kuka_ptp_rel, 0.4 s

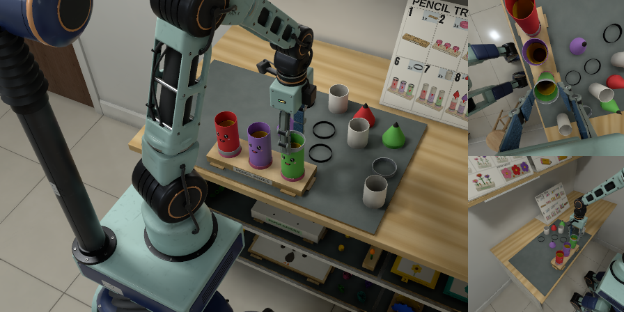R joints 24 12 13 127 -4 42 -99, 383 -75 160, 0 0 -100, 100 1 0, 58. Torso joints 339. Base. Camera -486 -511 1189, 55 38 -74, 50 -86 -8

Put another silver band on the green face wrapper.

PTP_REL {A1 -0.17, A2 1.05, A3 -0.14, A4 0.35, A5 -0.42, A6 -1.35, A7 0.37}
GRIP(54.7)
